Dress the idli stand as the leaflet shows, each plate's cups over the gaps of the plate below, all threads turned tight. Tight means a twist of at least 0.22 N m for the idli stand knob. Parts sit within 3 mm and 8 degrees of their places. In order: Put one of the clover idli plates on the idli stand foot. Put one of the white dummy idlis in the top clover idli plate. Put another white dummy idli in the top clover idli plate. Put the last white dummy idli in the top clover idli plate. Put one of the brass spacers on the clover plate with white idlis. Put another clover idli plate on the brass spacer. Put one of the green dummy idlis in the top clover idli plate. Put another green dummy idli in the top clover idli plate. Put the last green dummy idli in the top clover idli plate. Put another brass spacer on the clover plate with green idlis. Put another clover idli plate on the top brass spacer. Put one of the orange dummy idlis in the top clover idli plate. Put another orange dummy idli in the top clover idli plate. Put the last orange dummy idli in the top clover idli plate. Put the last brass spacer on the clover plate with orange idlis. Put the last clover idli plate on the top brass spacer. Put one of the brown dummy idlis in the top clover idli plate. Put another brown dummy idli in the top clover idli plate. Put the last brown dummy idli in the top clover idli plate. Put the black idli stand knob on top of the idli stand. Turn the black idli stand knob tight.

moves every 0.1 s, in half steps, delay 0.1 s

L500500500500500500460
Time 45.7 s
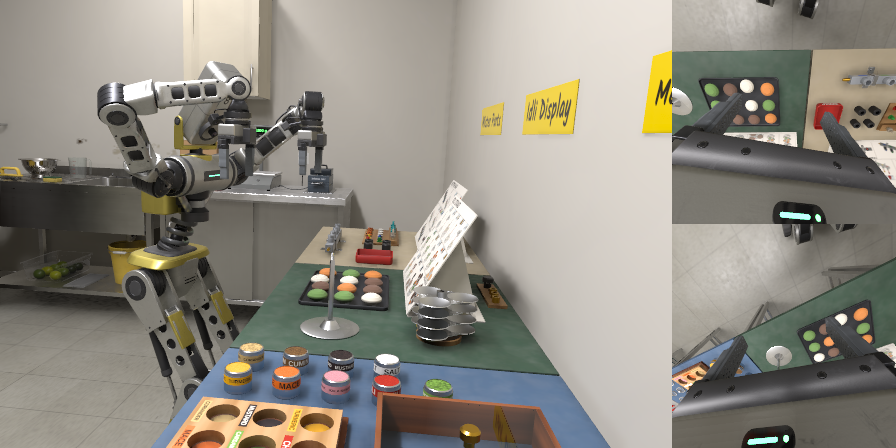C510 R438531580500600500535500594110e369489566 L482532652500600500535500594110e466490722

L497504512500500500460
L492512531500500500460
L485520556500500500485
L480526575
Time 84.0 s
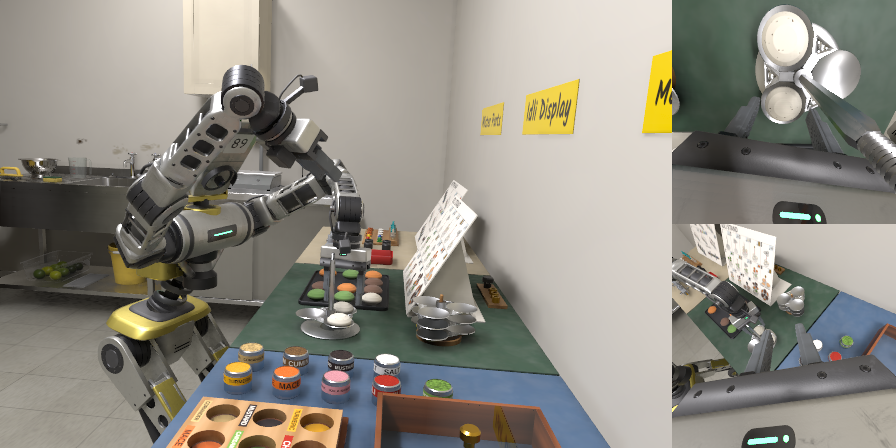C510 R498519475560558554567500426032e421532480 L508597540497600491405500530066e500531615

L523484539500468500500
L524494543500466500500
L526500544500464500500
L526502544500464500500e497484534
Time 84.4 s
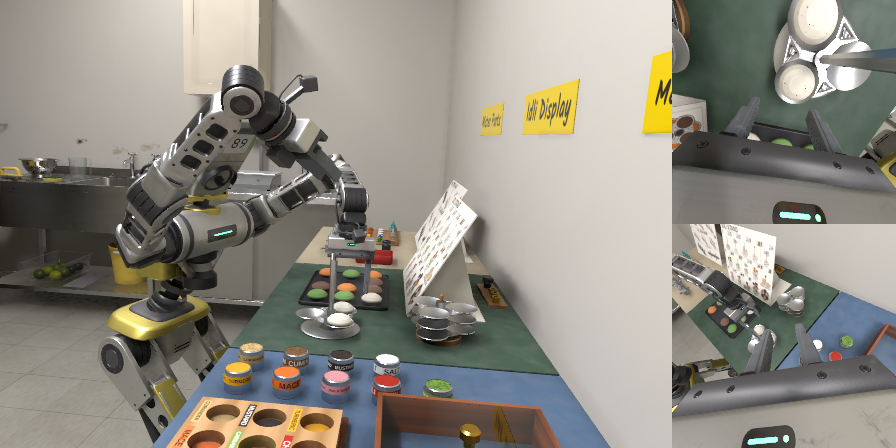C510 R498519475560558554567500426032e421532480 L513594549500600491400500504066e501527624

L526502544502464501500
L525502546502464501500
L525502546500464500500
L526502544500464500500
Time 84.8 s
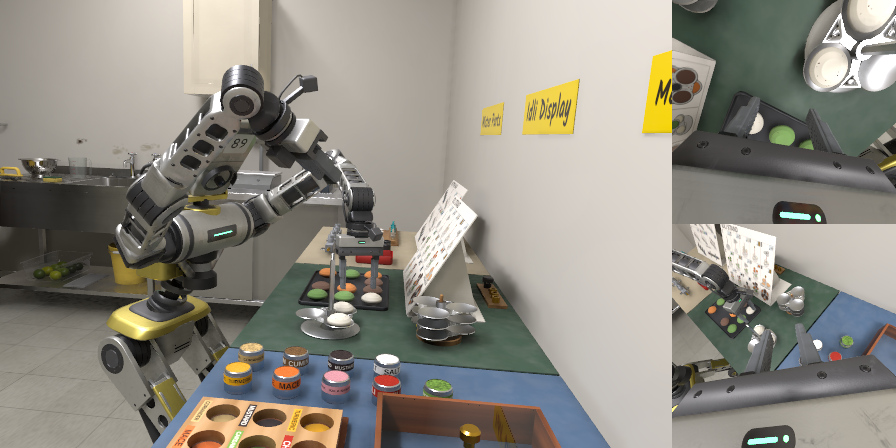C510 R498519475560558554567500426032e421532480 L519595559502600491403500476066e500524632

L526502544500466500500e506506539
L526502544500466500500e508510539
L524502543500466500500e505508536
L524502541500466500500e507512535
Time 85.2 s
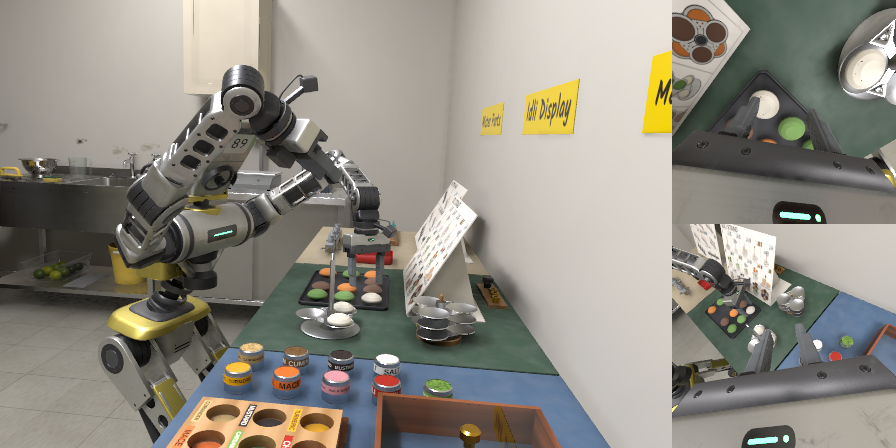C510 R498519475560558554567500426032e421532481 L524595568504600492411500454066e501525639

L520510534502472501500e509516529
L513520522502482501500
L507520512500490500500
hold
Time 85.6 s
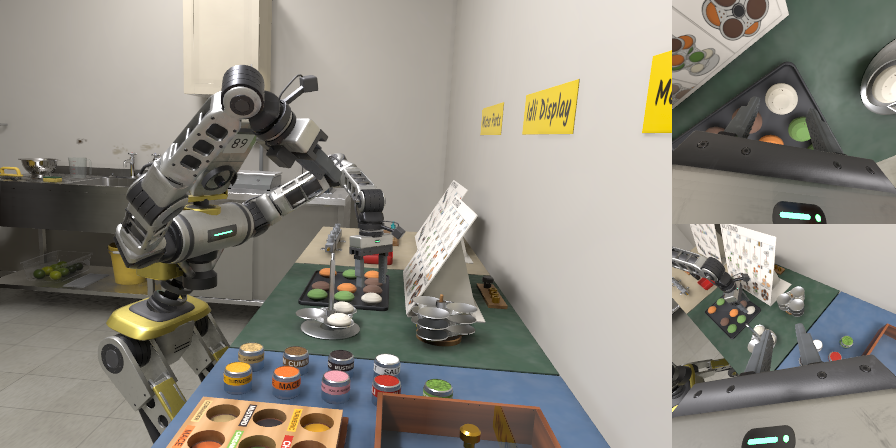C510 R498519475560558554567500426032e421532480 L528598574505600493421500439066e502528644

hold
hold
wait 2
L500518500e508514500
L500538500e516528502
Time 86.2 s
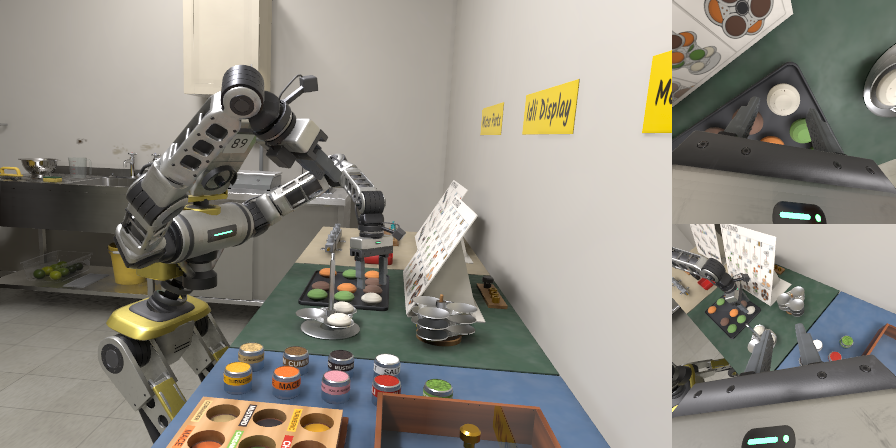C510 R498519475560558554567500426032e421532480 L528599574506600493421500438066e503529645

L500542500e516528500
L500534500
L500520500
hold
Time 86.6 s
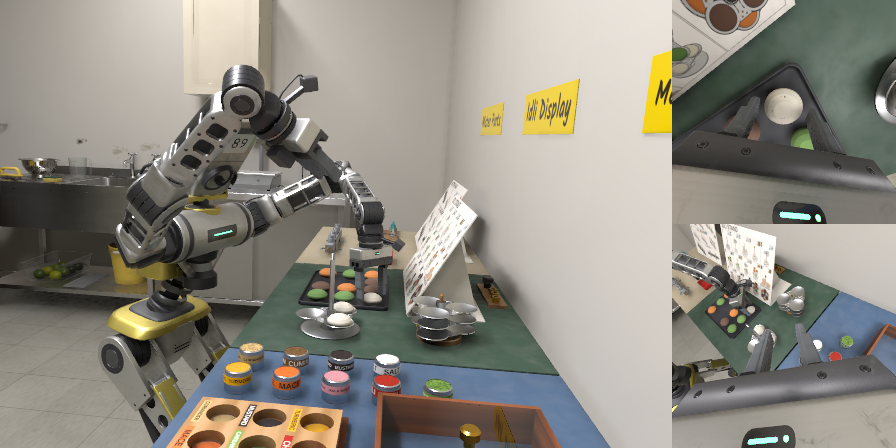C510 R498519475560558554567500426032e421532480 L528606574505600493421500438066e505533645

hold
hold
L500498500500500500494
hold
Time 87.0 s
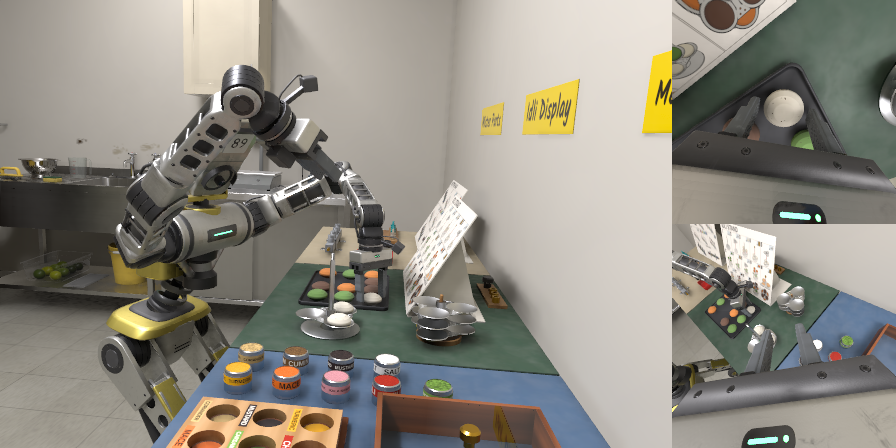C510 R498519475560558554567500426032e421532480 L528607574505600493421500438060e506534645

L500500500500500500494
hold
L500500500500500500494
hold
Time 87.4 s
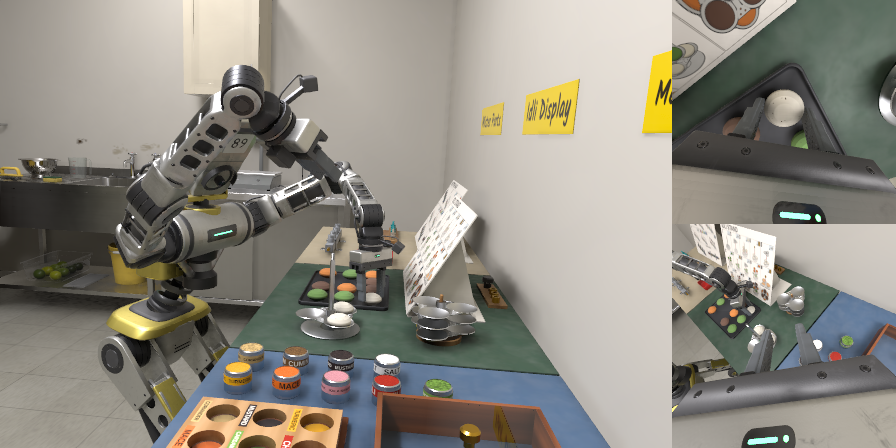C510 R498519475560558554567500426032e421532480 L528607574505600493421500438052e506534645

hold
hold
L500488500500500500494
L500468500
L487454488
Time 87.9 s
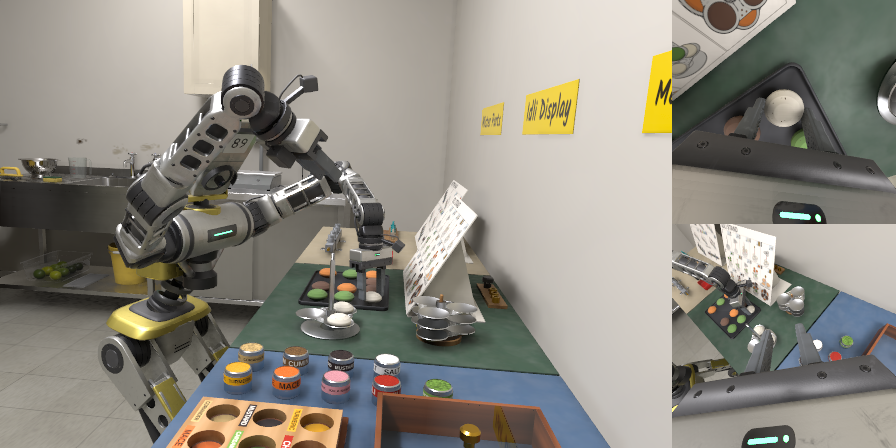C510 R498519475560558554567500426032e421532480 L528605574505600493421500438052e505533645

L462452470
L440464451500498500500
L429484440
L425496433500498500500e484476436
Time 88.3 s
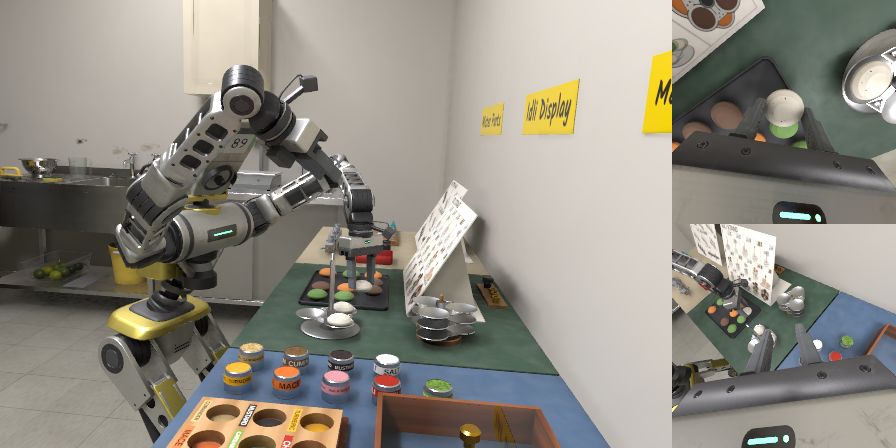C510 R498519475560558554567500426032e421532480 L518597567506600493422500438052e503528642

L426498429500496500500e479478428
R500500500 L429496424e478484424
L434494421499498502500
L438492420499498502500
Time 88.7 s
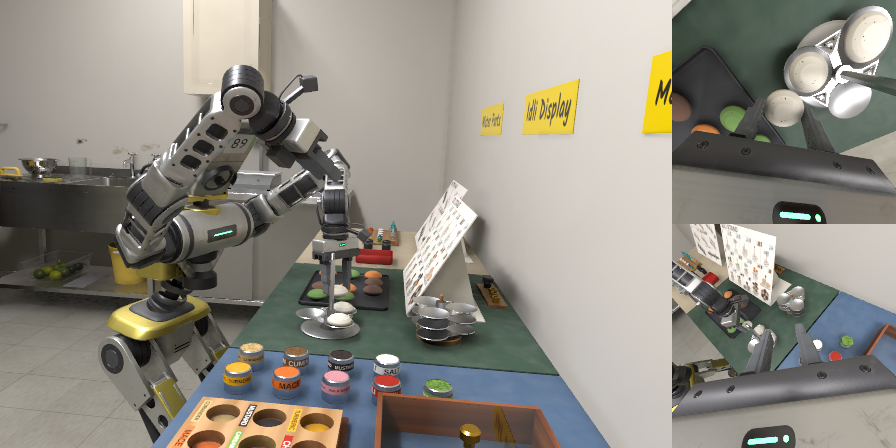C510 R498519475560558554567500426032e421532481 L503596550506600494423500436052e499524626

L441492416500498500500
L451504427
L466524448498498499500
L483534471
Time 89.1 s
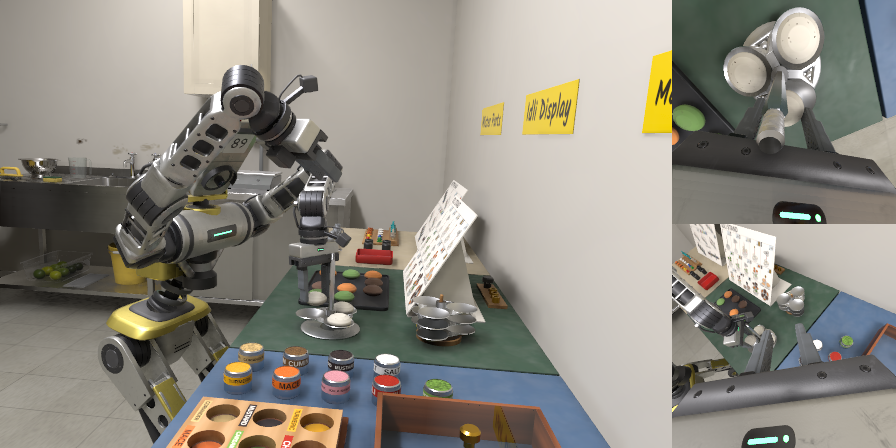C510 R498519475560558554567500426032e421532480 L491596534506600494424501435052e493524609

L493532488
L499520498500500500500
L500510500
hold
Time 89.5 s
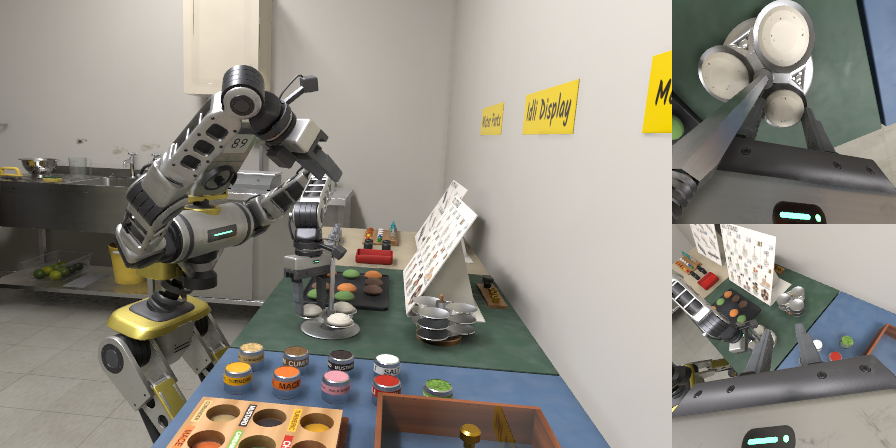C510 R498519475560558554567500426032e421532480 L489602531506600493425500434052e493527604

hold
hold
L501500502500500500514
hold
L500498500
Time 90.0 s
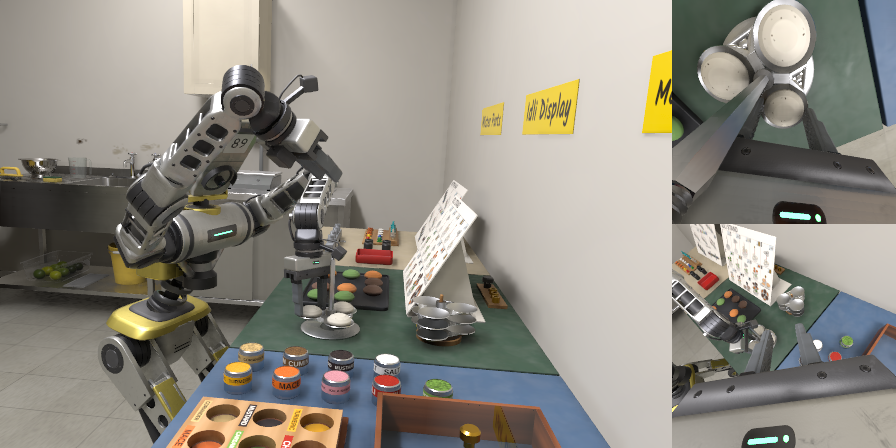C510 R498519475560558554567500426032e421532480 L489602531506600493425500434066e493527604

hold
L500488500
L499468502
L506458518500492500500
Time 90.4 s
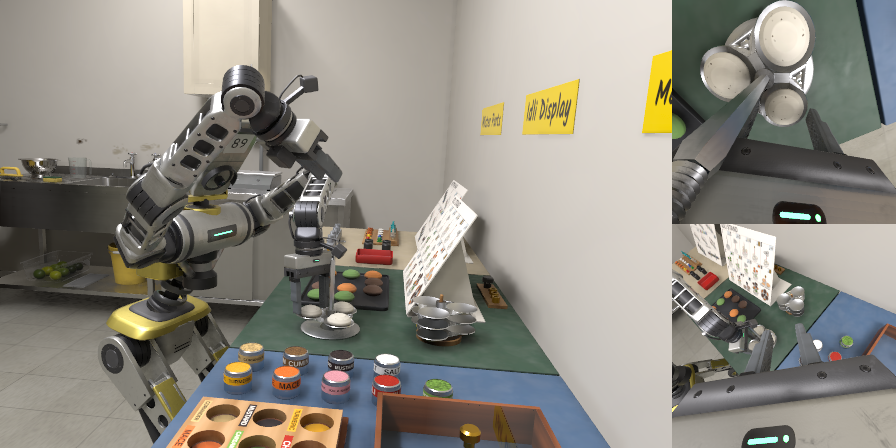C510 R498519475560558554567500426032e421532480 L489600532506600494424500434066e493527604

L515464545499480502500
L522476568501470502500e504468563
L523486578501466502500
L522492580501464502500
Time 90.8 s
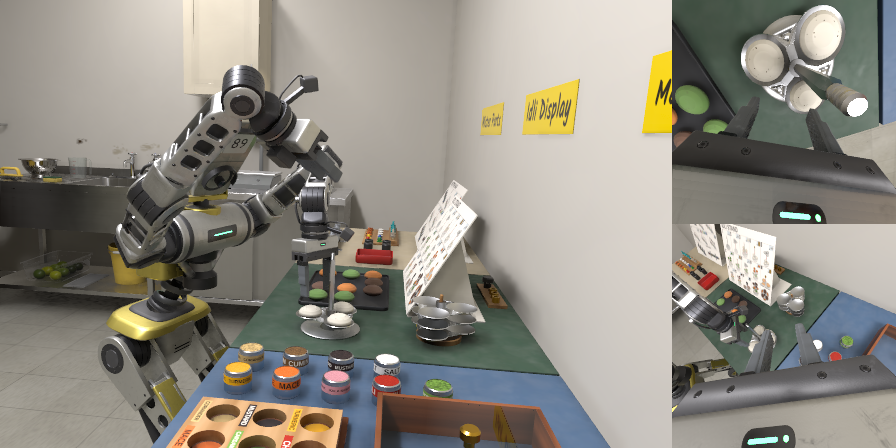C510 R498519475560558554567500426032e421532480 L493593542506600495436500423066e493522613

L522494580501464502500
L524494581501466502500
L525492579501466502500
L523492578501464502500
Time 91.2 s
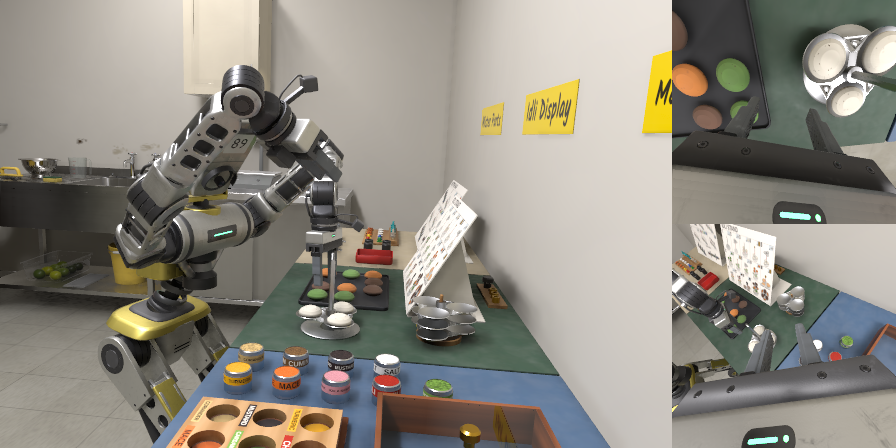C510 R498519475560558554567500426032e421532481 L499591562505600496462498407066e494517634

L522494580501464502500e491490572
L524494581501466502500e495500575
L524494581501466502500e502516579
L524494581501464502500e506528580
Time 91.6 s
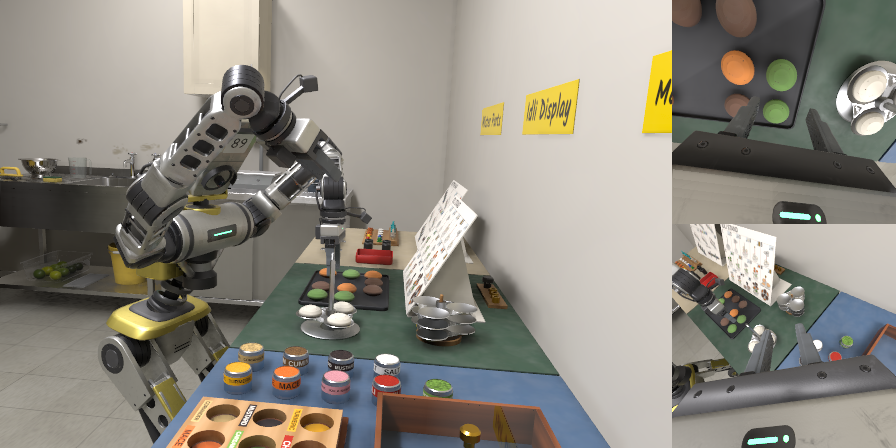C510 R498519475560558554567500426032e421532480 L503590578504600498485498401066e493516646

L522494580501464502500e506538580
L523494578501466502500e506546580
L523494578501466502500e499546576
L522494580501466502500e493548573
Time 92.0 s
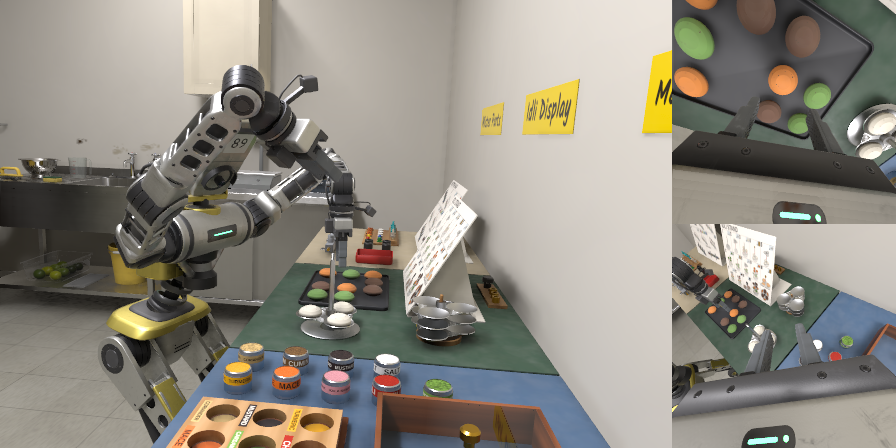C510 R498519475560558554567500426032e421532480 L508589595503600499512498401066e494524665

L524494581501464502500e488550569
L523494576501466502500e488554563
L522494574501468502500e486548554
L519494563501472502500
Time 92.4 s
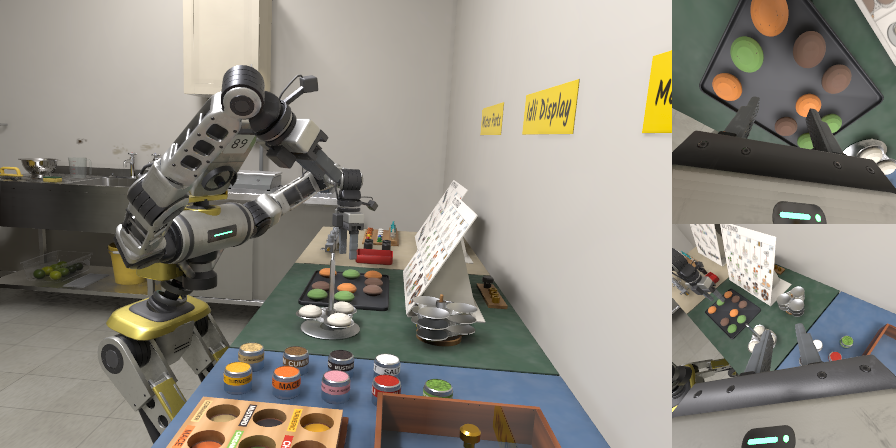C510 R498519475560558554567500426032e421532481 L513587613501600499538499407066e492536680

L513496545501480502500
L508498525502488501500
L504498509
hold
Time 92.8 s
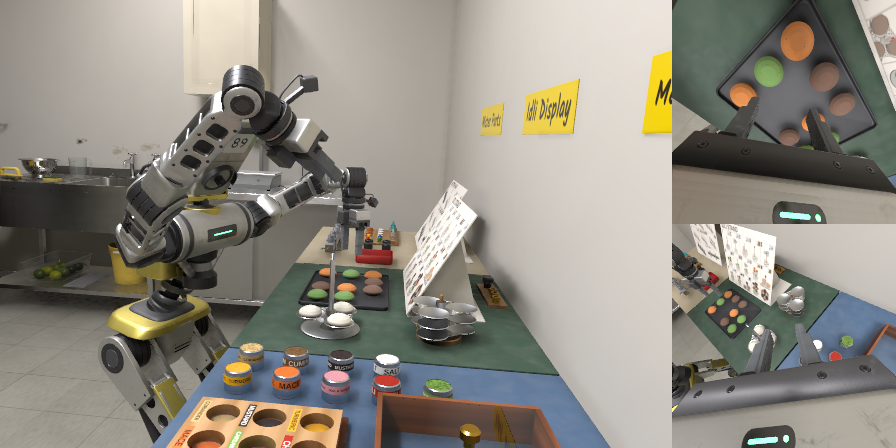C510 R498519475560558554567500426032e421532480 L516586621500600500550500413066e489542687

L500500500
hold
B501500504
B503500516
B506500532
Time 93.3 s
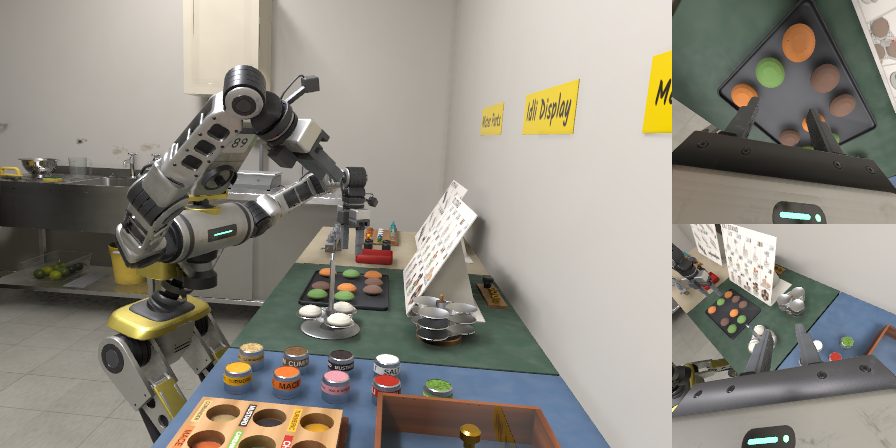C510 R499519475560558555568500426032e421532480 L515586622500600500551500414066e489542688

R503500503 L499502502 B509500547
B512501558
B513501565
R501500502 B513501567
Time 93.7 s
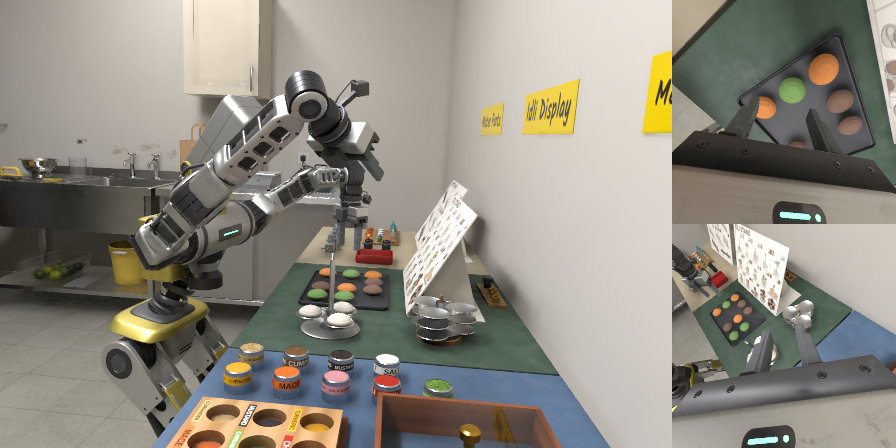C510 R520519490551558563578500437032e439532482 L514587637500600500563500422066e479542697

B512501563
R500500500 B511500555
B508500543
R499500498 B505500528
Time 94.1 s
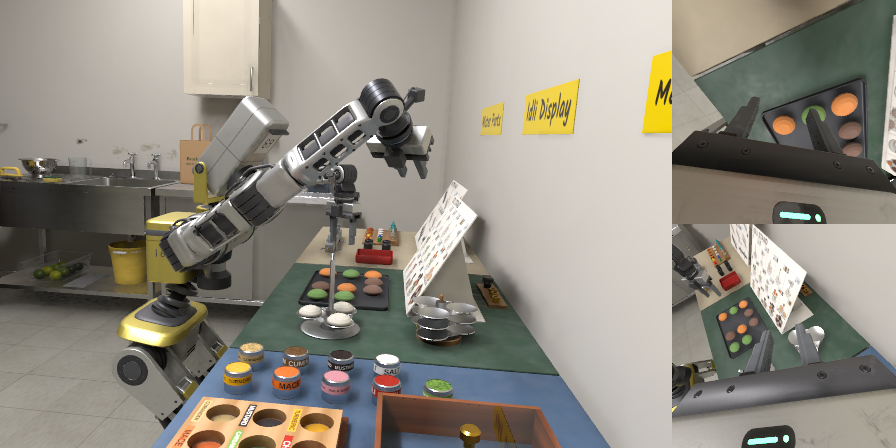C510 R542519511538558571588500453032e465532489 L509587655500600500576500435066e463542707

B502500511
R497498495 L501498498 B501500502
B500500501
B501500503
